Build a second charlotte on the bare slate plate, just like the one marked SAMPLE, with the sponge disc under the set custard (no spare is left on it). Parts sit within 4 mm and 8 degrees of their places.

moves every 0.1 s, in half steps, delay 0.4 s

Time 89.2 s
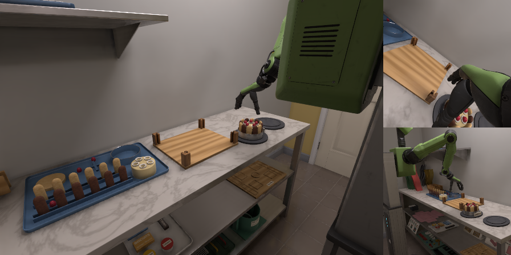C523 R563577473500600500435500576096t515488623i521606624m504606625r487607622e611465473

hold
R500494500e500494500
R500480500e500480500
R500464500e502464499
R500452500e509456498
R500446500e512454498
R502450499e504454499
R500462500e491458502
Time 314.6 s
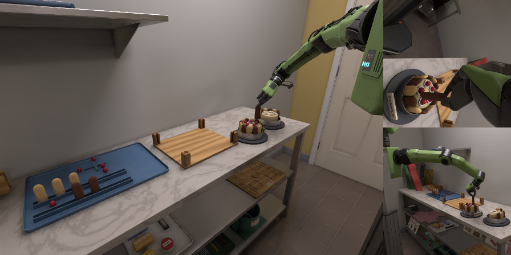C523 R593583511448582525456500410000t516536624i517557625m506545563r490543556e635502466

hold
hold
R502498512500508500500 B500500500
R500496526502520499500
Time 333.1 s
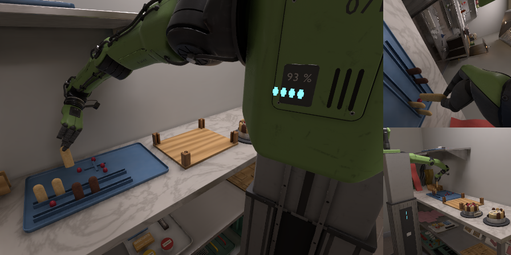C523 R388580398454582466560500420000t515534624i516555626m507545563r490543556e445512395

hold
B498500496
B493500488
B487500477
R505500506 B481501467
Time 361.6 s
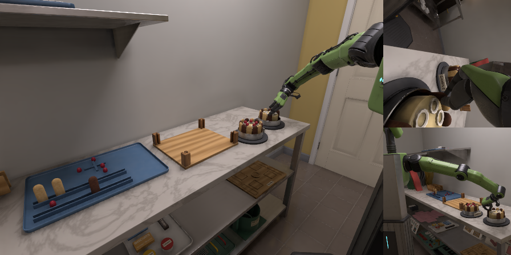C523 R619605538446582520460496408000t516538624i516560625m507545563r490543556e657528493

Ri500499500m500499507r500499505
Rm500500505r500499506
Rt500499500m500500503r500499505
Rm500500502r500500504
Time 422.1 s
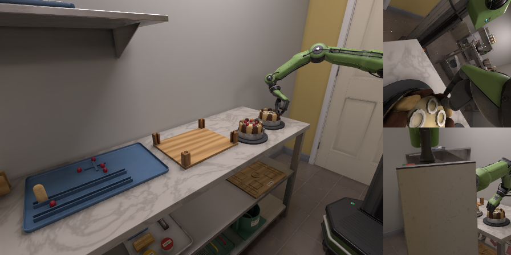C523 R634606541472591470574500433001t515535625i516557626m506544574r490540565e683521554

Ri502490497m500500497r500501497
R500492500e499492498
R500478500m500500497r500501497e499478498
R502468499e499468498
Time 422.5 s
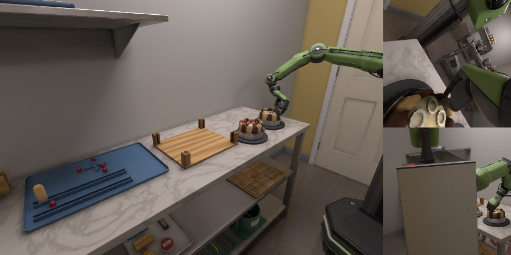C523 R634606541472591470574500433000t515535624i516557625m506544570r490540561e683521554

R502474499m500500497r500501498e499472498
R502488499
hold
Rt502510497m500501498r500501499
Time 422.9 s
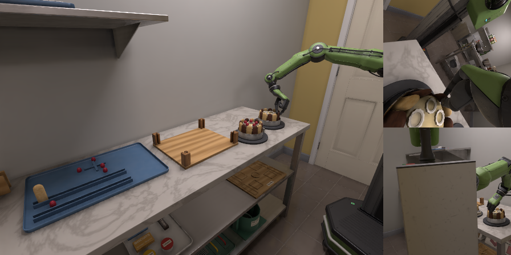C523 R634604541473591470574500433000t515535624i516557626m506544567r490541558e682519554

hold
hold
R499502498500502500500
R499506498503508500500
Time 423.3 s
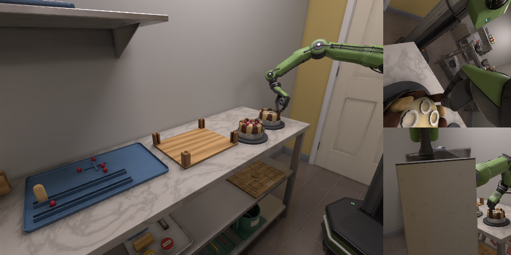C523 R634601541473591470574500433000t515535624i517557626m506544564r490542556e683515554

R499510498500514500500
R500512497500518500500
R500512497500518500500
R499510496501516502500
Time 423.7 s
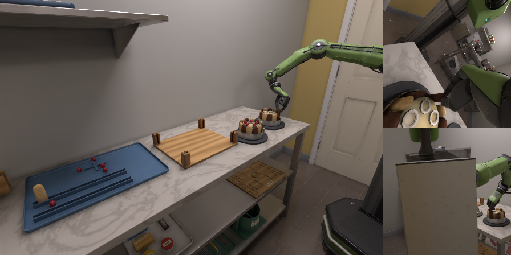C523 R634601541472591470574501432001t515535624i517557626m506545563r490543556e683515555

R498508497501512502500
R499506498500508500500
hold
hold
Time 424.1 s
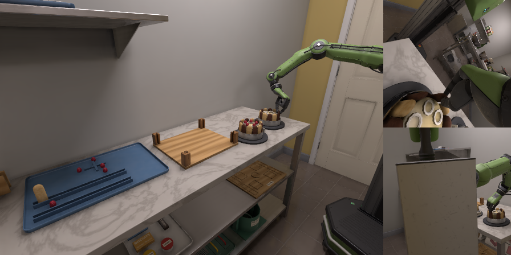C523 R633604541469592474565501424001t515535624i517557626m506545563r490543556e685516557

hold
hold
R502500499
R502504499
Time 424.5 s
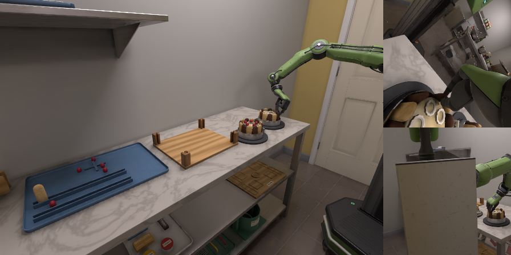C523 R633605540467592477560501420001t515535624i517557626m506545563r490543556e686516558

R500506500e501508502
hold
hold
hold
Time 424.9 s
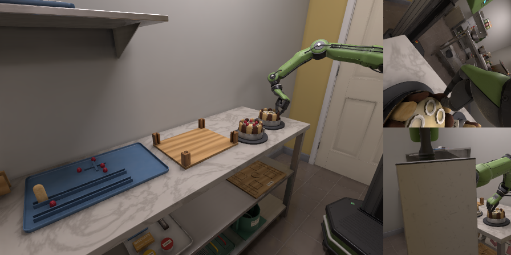C523 R633605540467592477560501420001t515535624i517557626m506545563r490543556e686516558

R500500497
hold
Rt501507498i500493498
Rt500502500i500498500
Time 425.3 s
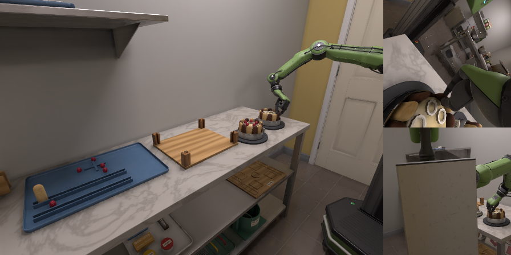C523 R633606541467592477560501420001t515535624i517557626m506545563r490543556e686517559

Rt500499500i500501500
Rt500497500i500502500
Rt500496499i500503499
Rt500497500
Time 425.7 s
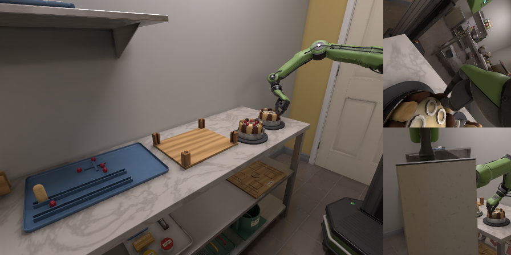C523 R633606540467592477560501420001t515535624i516557626m506545563r490543556e686517558

Rt500499500i500503500m500500502r500499502
Rm500499505r500498506
Ri499501500m500497506r500497507
Rm500500505r500498506
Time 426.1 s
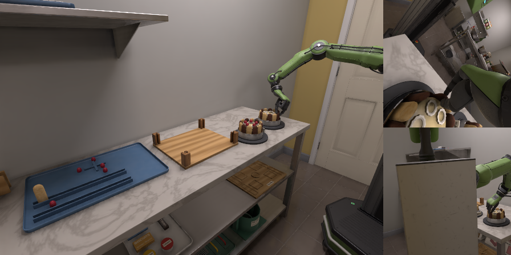C523 R633606540467592477560501420005t515533624i516559626m506545563r490543556e686517558

Rm500500504r500499505
Rm500501504
Rm500501503
R500498500m500500502
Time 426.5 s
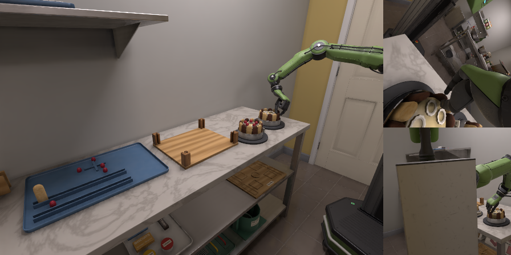C523 R633606540467592477560501420007t515531624i516562626m506544567r490541561e686517558

R500488500m500500502e501488502
R500472500e501474502
R502466499m500500502e501466502
R502472499e501472502
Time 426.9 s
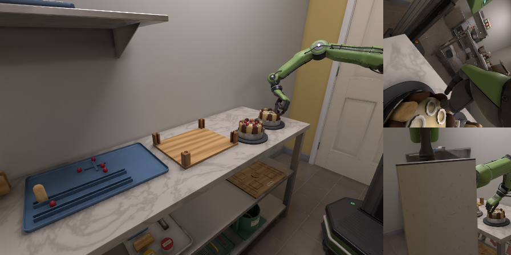C523 R633606540467592477560501420007t515531624i515562625m507544572r490540565e686517558

hold
hold
hold
hold
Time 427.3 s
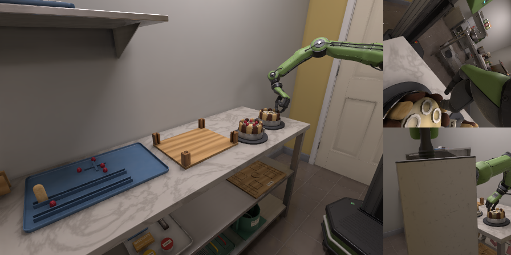C523 R633601540467591477560501420007t515531624i515562625m507544574r490540566e686512558

hold
R501498502 B500500502
B500500512
B500500527
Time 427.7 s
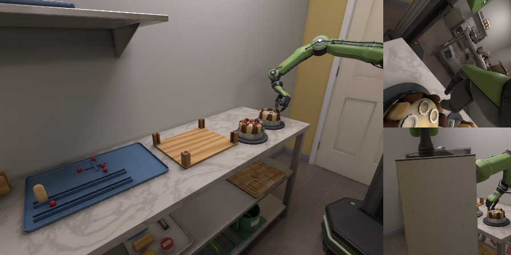C523 R633600540467592477560501420007t515531624i515562625m507544574r490540566e686511558

R499500496 B500500535
B500500529
hold
R502500503 B503500502
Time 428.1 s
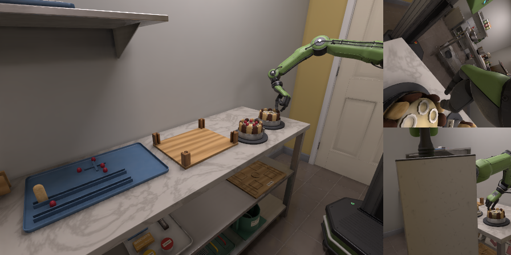C523 R632599539467591476561501421007t515531624i515562625m507544574r490540566e685511557

B507500499
B511500500
B515500501
B519500502
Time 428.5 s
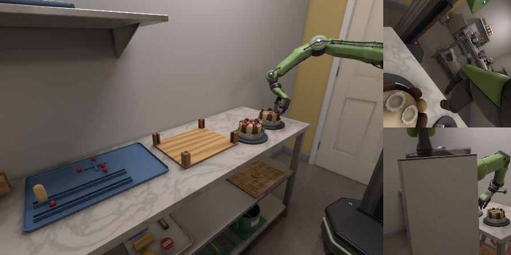C523 R626600527470592474567501426007t515531624i515562625m507544574r490540566e678510550

B523500502
B527500503
B531500504
B535500504
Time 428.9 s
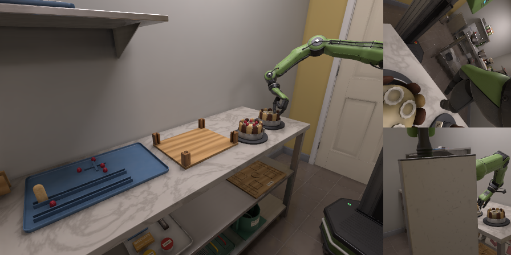C523 R623600525469592474567501426007t515531624i515562625m507544574r490540566e674511548

B539500504
B543500504
B546500505
B549500505
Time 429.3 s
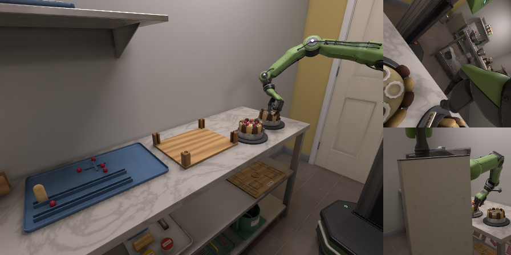C523 R613600519470591473568501426007t515531624i515562625m507544574r490540566e664511542

B552500506
B556500506
B558501506
B561501507
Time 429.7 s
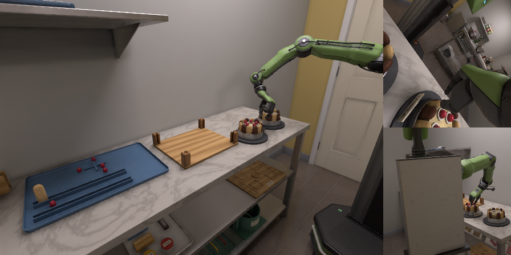C523 R596600509470591473568501427007t515531624i515562625m507544574r490540566e647511533

B564500506
B566500504
B568500506
B570501508
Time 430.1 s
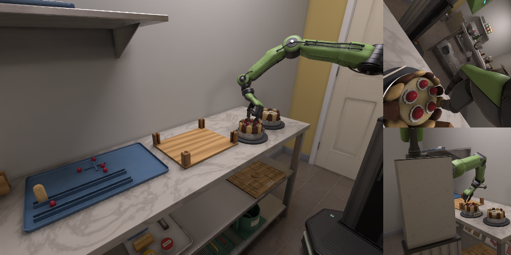C523 R574600495470592473570501428007t515531624i515562625m507544574r490540566e625511520

B572501508
B573501507
B574500506
B575500506
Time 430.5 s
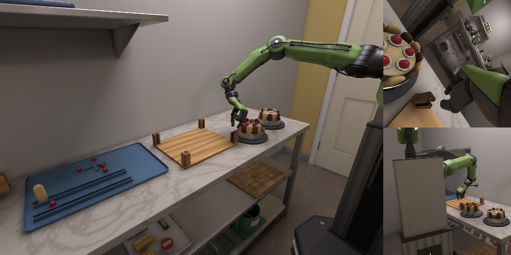C523 R549600479471591472571501430007t515531624i515562625m507544574r490540566e599511504

B576501508
B577501509
B577501507
B578500506
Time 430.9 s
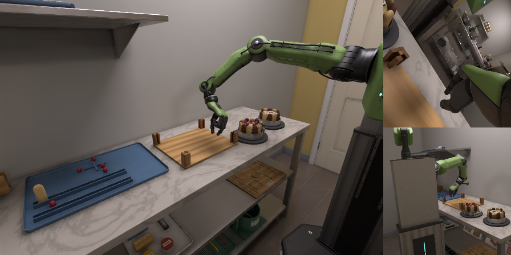C523 R521600459472592472573501431007t515531624i515562625m507544574r490540566e571511485

B577501507
B577501508
B576501507
B576500506
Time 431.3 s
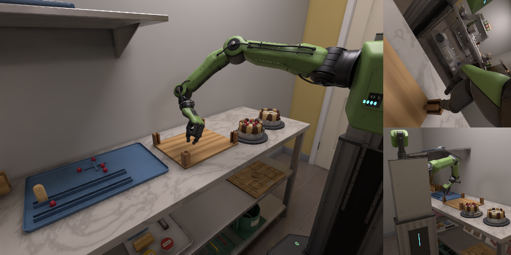C523 R492600438472592471574501433007t515531624i515562625m507544574r490540566e541511466

B574500506
B572500507
B571501508
B570501508
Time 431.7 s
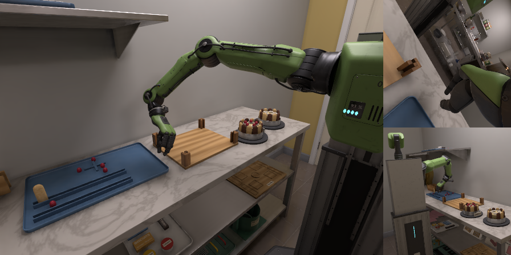C523 R463600416473592470576501435007t515531624i515562625m507544574r490540566e512511445

B569500506
B566500505
B564500507
B561501507
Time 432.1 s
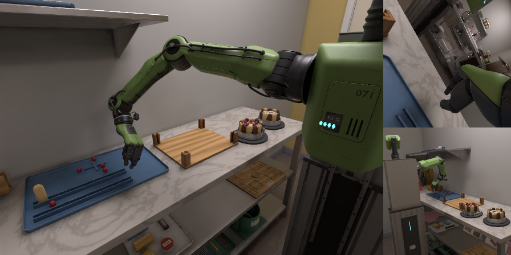C523 R437600395474592470577501436007t515531624i515562625m507544574r490540566e485511425

B559500506
B555500505
B552500505
B549500506
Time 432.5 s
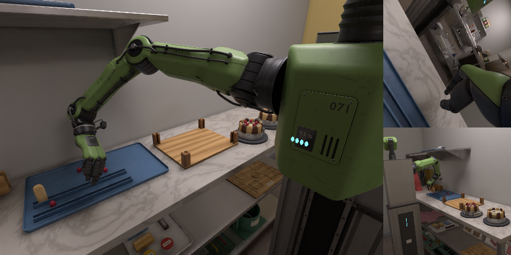C523 R413600375474592469578501438007t515531624i515562625m507544574r490540566e460511406

B546500505
B543500505
B539500504
B535500503
